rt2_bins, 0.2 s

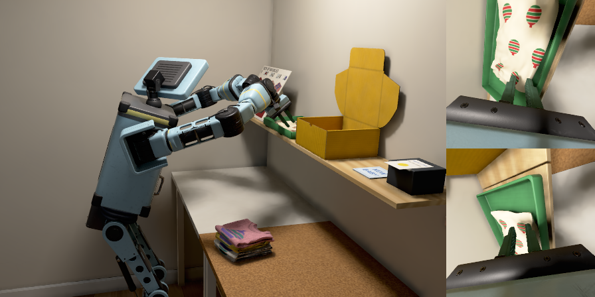R 677 -85 1259, 64 7 -77, -77 -4 -64, 20. L 665 66 1258, 64 -1 -77, -77 -6 -64, 20. Base. Camera 24 -1910 1636, 18 95 -25, 98 -18 1

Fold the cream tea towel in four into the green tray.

0 120 127 136 128 126 128 201 121 128 137 128 126 128 199 128 128 128
